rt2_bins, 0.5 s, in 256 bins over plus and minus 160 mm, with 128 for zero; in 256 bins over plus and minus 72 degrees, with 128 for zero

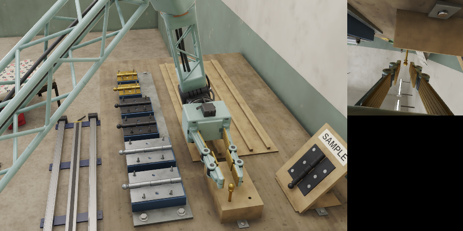R 256 -534 95, -100 0 -7, 0 -100 0, 30. Base. Camera -305 -300 659, 82 -15 -56, -18 -98 1

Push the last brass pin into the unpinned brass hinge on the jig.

0 120 128 128 128 128 128 255 128 128 128
